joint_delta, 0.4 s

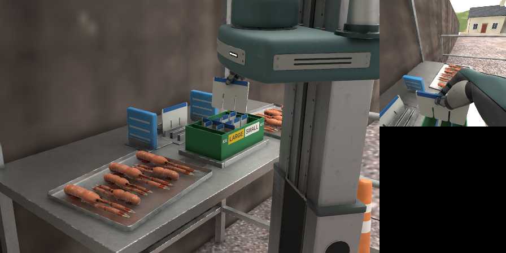R joints 102 50 140 -60 57, 3 -435 230, 41 -51 -76, -81 -58 -5, 0, tips 15 41 125, 16 55 126, 7 44 68. Torso joints 916. Base. Camera 379 862 522, -17 -93 -32, -98 18 0

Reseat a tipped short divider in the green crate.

R490526522460509500t500507498i501494498m500500501 B500500500
